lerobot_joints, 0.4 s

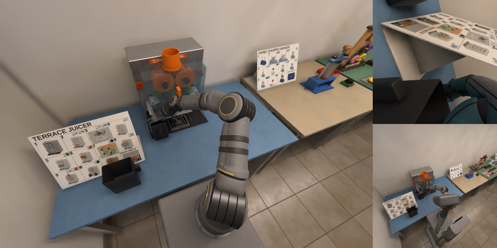R joints 39 54 50 93 6 24 -117, 584 91 151, 50 -1 -87, -1 100 -2, 81, tips 12 -11 103, 18 91 102, 4 89 106. Torso joints 579. Base. Camera 12 131 786, 60 -23 -77, -36 -93 0
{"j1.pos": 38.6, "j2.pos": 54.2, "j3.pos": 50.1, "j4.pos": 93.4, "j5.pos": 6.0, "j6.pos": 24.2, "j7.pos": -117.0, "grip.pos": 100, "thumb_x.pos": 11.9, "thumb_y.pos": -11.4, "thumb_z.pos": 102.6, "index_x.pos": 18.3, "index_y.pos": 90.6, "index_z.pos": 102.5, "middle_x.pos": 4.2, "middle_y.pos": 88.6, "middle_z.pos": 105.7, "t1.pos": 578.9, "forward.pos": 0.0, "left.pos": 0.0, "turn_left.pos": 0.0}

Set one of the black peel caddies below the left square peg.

{"j1.pos": 37.8, "j2.pos": 55.0, "j3.pos": 49.7, "j4.pos": 91.9, "j5.pos": 5.7, "j6.pos": 24.5, "j7.pos": -117.0, "grip.pos": 92, "thumb_x.pos": 11.8, "thumb_y.pos": -6.4, "thumb_z.pos": 103.6, "index_x.pos": 18.2, "index_y.pos": 86.6, "index_z.pos": 103.5, "middle_x.pos": 4.2, "middle_y.pos": 84.6, "middle_z.pos": 105.7, "t1.pos": 579.0, "forward.pos": 0.0, "left.pos": 0.0, "turn_left.pos": 0.0}
